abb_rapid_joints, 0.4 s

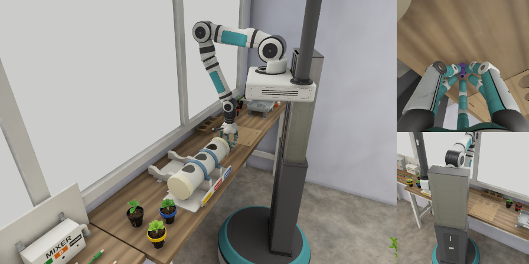R joints 12 72 135 0 -27 96, 256 -41 46, -1 0 -100, -31 -95 0, 24, tips 0 -20 146, 19 -6 147, 12 16 147, -11 16 147, -19 -6 147. Torso joints 986. Base. Camera 126 1279 785, 21 -87 -44, -98 -22 -3
MoveAbsJ [11.9,71.8,135.0,0.2,-26.6,95.9], vmax, fine, tool0;
g_MoveTo 24.1;
Set_thumb [0.0,-20.3,146.4];
Set_index [19.4,-6.3,146.7];
Set_middle [11.8,16.1,146.6];
Set_ring [-11.5,16.2,146.8];
Set_little [-18.9,-6.2,146.7];
Set_torso [986.2];
Set_base [0.0,0.0,0.0];

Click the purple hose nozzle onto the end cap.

MoveAbsJ [11.7,73.8,133.5,0.2,-27.1,96.1], vmax, fine, tool0;
g_MoveTo 24.0;
Set_thumb [0.0,-20.4,146.4];
Set_index [19.2,-6.6,146.9];
Set_middle [12.0,16.7,146.9];
Set_ring [-11.6,16.5,147.0];
Set_little [-19.1,-6.7,146.9];
Set_base [-0.1,-0.2,0.0];
